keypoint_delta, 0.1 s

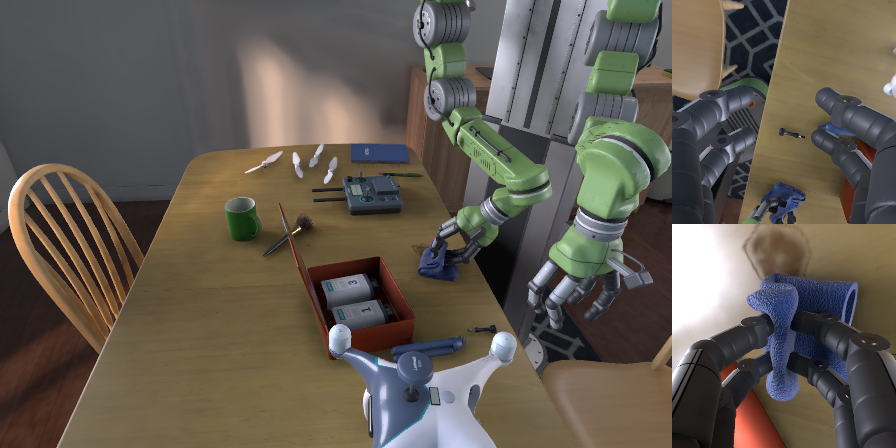R 250 627 841, -54 82 18, 78 57 -26, 3, tips 19 -8 148, 18 11 146, -18 8 145, -18 -12 148. L 357 487 507, 0 100 0, -95 0 -30, 45, tips 18 31 146, 18 -31 147, -18 -31 147, -18 31 146. Camera 672, 0 54 84, 100 0 0

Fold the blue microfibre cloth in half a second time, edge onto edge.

R496497500510509497503503499t500534478i500459473m500461472r500544468 L500500500496500499504500501t500500500i500500500m500500500r500500500
